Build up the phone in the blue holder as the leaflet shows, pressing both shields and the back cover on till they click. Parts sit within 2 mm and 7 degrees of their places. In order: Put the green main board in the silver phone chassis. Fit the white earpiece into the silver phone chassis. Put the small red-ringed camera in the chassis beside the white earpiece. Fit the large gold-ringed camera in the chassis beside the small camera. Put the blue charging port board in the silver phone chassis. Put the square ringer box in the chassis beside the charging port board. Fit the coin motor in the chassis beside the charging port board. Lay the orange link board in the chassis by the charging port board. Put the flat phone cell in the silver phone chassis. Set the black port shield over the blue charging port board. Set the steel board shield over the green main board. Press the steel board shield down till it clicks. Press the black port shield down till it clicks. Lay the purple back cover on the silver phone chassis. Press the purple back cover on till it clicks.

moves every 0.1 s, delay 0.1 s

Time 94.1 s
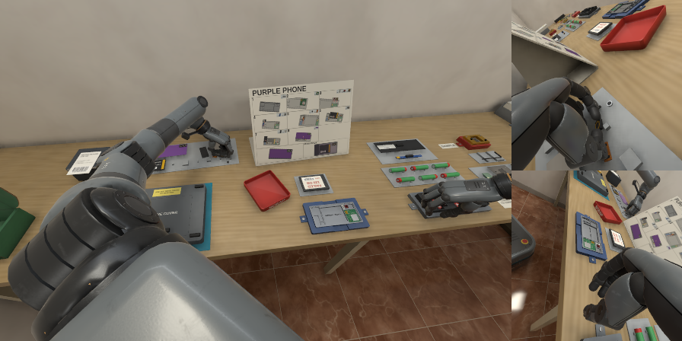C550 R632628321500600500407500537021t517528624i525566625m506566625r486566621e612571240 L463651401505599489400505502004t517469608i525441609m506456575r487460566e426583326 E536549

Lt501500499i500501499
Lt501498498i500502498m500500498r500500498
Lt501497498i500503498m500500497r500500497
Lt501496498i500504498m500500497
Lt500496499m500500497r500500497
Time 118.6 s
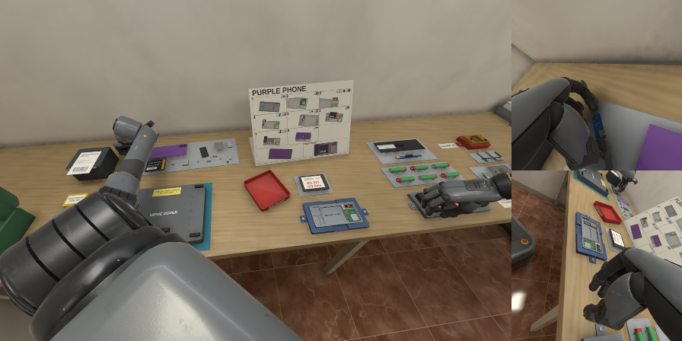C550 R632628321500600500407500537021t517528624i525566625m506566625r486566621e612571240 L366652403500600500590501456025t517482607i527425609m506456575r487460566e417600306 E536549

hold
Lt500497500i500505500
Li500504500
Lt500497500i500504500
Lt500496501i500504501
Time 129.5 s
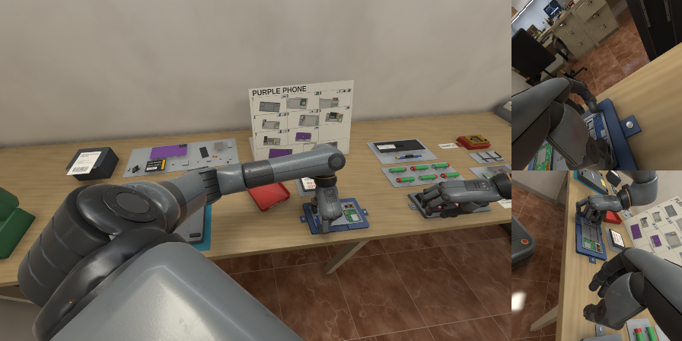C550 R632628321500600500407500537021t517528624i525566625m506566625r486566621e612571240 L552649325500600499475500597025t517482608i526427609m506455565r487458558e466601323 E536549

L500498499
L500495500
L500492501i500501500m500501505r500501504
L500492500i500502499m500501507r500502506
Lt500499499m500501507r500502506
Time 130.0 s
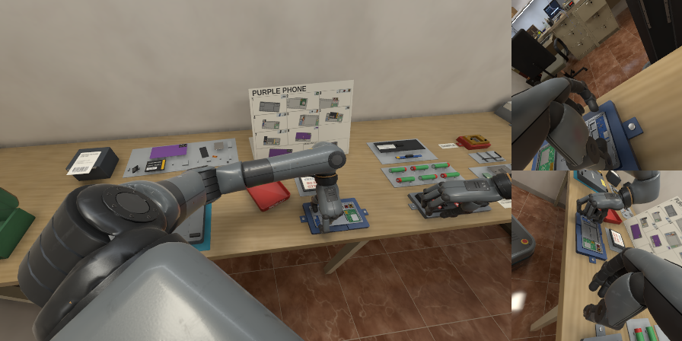C550 R632628321500600500407500537021t517528624i525566625m506566625r486566621e612571240 L552647325500600500475500597025t517482608i527425610m506456568r487458560e466600324 E536549

Lm500500505r500501505
hold
hold
L494495502500498500500m500500501r500500501
L487490504500495500500t500498500i500503500m500500499r500500499
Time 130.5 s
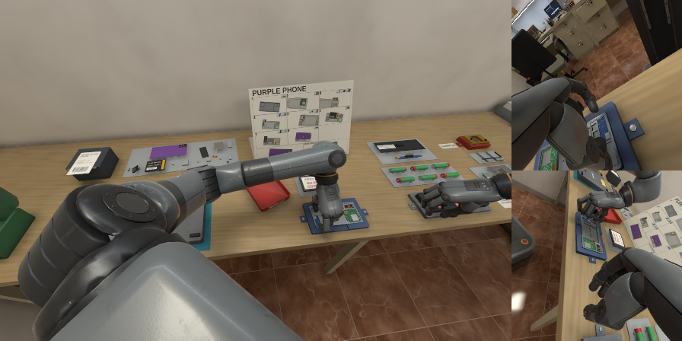C550 R632628321500600500407500537021t517528624i525566625m506566625r486566621e612571240 L552646325500600500475500597024t518481607i526426609m506456574r487460566e465600324 E536549

L479486506500491500500i500502500m500500501r500500501
L471483509500487500500m500500501r500499500
L462484512500483500500t500496499i500503499m500500498r500499498
L454486515499478500500t499500500i500500501m500499500r500500501
L448491516499474500500t500501500i500499500m500500501r500501501
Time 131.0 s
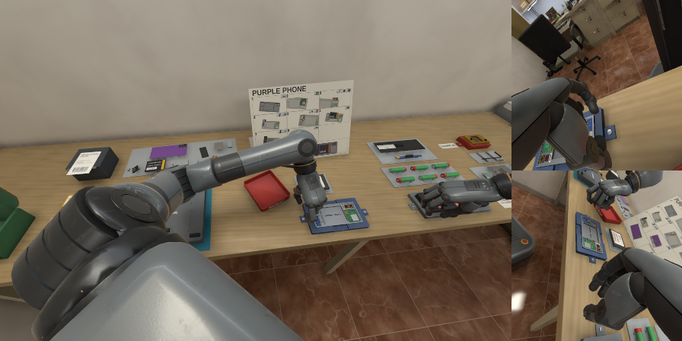C550 R632628321500600500407500537021t517528624i525566625m506566625r486566621e612571240 L536638330501600500452500588019t518478607i526429608m506456574r487459565e448600323 E536549

L444496517500472500500
L444499518500470500500
L444500518499469501500
L446500517499468501500e452490458
L448501516500468501500e460492454
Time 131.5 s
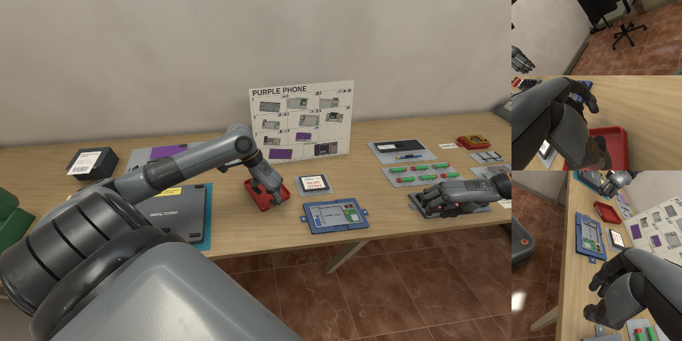C550 R632628321500600500407500537021t517528624i525566625m506566625r486566621e612571240 L505636340501600500412501548021t517479607i526428609m506456575r487460567e415595308 E536549

L449501516500468501500
L450501516500469500500
L451501516500468500500
L452501516500468501500
L453501516500469501500
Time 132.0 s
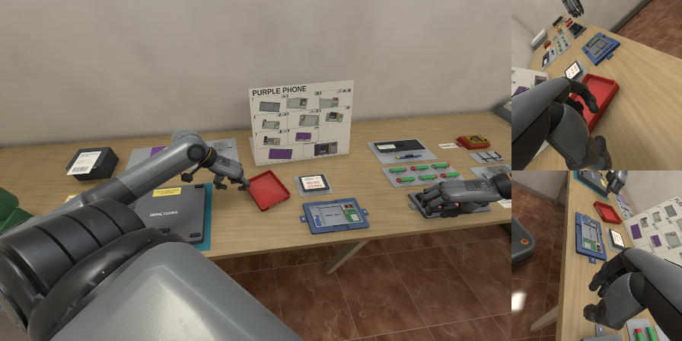C550 R632628321500600500407500537021t517528624i525566625m506566625r486566621e612571240 L477636349501600500401501488021t517479607i526428609m506456575r487460567e397591282 E536549

L452501516500468501500
L452500515500468501500
L452500515500468501500
L453501516500468500500
L452502517500468500500
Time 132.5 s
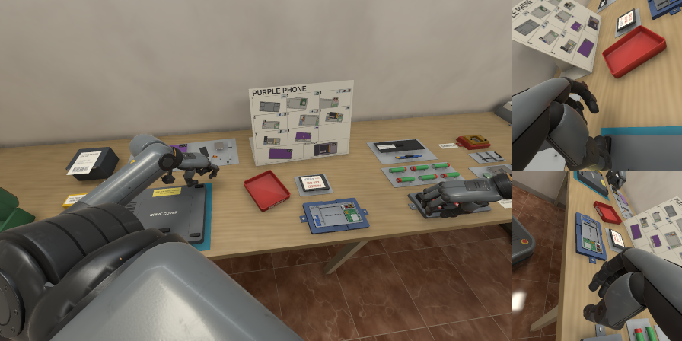C550 R632628321500600500407500537021t517528624i525566625m506566625r486566621e612571240 L447636358501600500431501428021t518479607i526428609m506456575r487460567e396592259 E536549

L452502516499468501500
L451501516499468501500
L450501517500468500500
L449502518500468500500
L446502518500468501500
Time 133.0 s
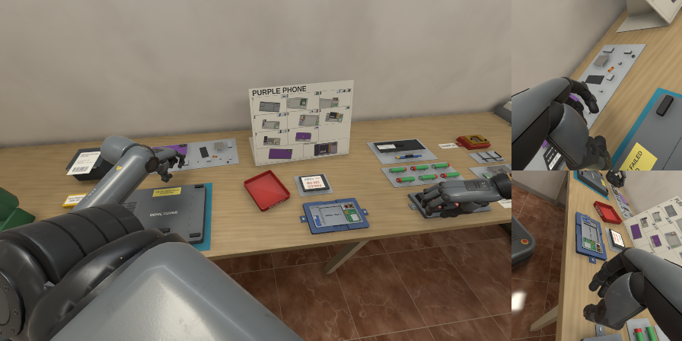C550 R632628321500600500407500537021t517528624i525566625m506566625r486566621e612571240 L422636366501600500479500402021t518479607i526428609m506456575r487460567e399596254 E536549

L445502519500468501500
L445505519500470501500
L446508519500472501500
L451513518500475500500
L457517516500479500500
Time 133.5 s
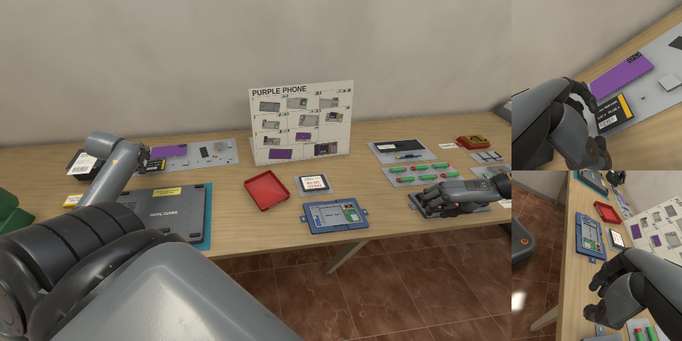C550 R632628321500600500407500537021t517528624i525566625m506566625r486566621e612571240 L391638375501600500535500406021t518479607i526428609m506456575r487460567e404602261 E536549

L466519513499483501500
L476518510499488501500
L485515507500492501500
L491511504500495501500
L496506502
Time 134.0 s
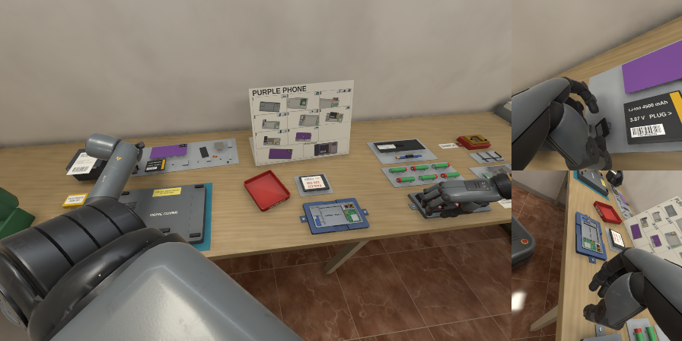C550 R632628321500600500407500537021t517528624i525566625m506566625r486566621e612571240 L376647380500600500558500418021t518479607i526428609m506456575r487460567e407605271 E536549

hold
L501500500500500500500
hold
L500500500
L499500500501500498500
L499500500503500495500
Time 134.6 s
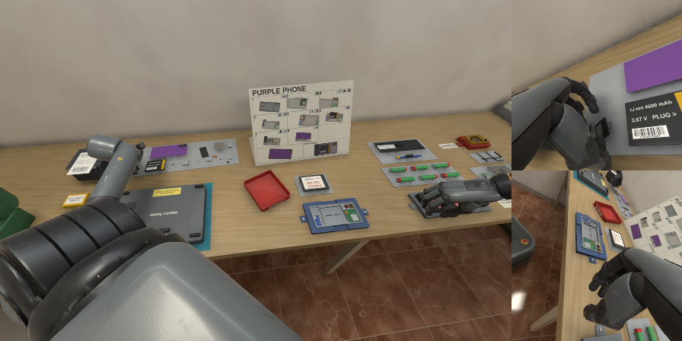C550 R632628321500600500407500537021t517528624i525566625m506566625r486566621e612571240 L375648381501600500558500419021t518479607i526428609m506456575r487460567e407605272 E536549

L498501499503500493500
L498501499503500493500
L498501499503500494500
L499501499503499495500
L499503499
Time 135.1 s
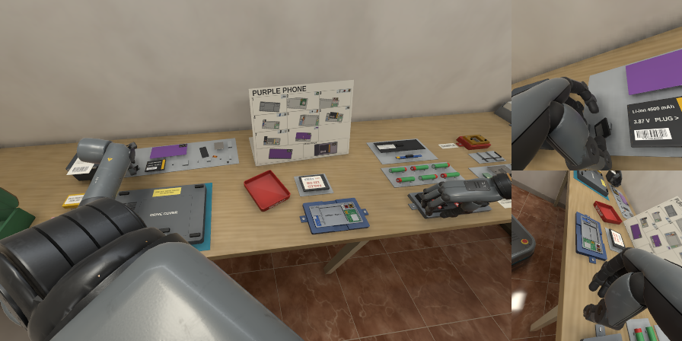C550 R632628321500600500407500537021t517528624i525566625m506566625r486566621e612571240 L375648381512599506559497419021t518479607i526428609m506456575r487460567e407606271 E536549

L500505500501500499500
L501505500
L501505500
L500504500
L500503500
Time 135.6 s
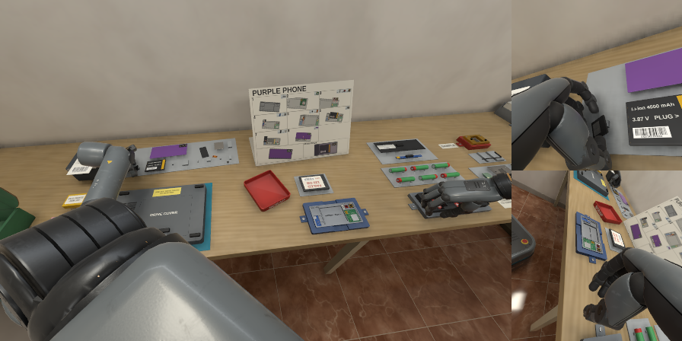C550 R632628321500600500407500537021t517528624i525566625m506566625r486566621e612571240 L375651381514599507559498419021t518479607i526428609m506456575r487460567e408607270 E536549

L500502500
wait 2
Lt500498500i500502500
Lt500495500i500505500
hold
Li500505500
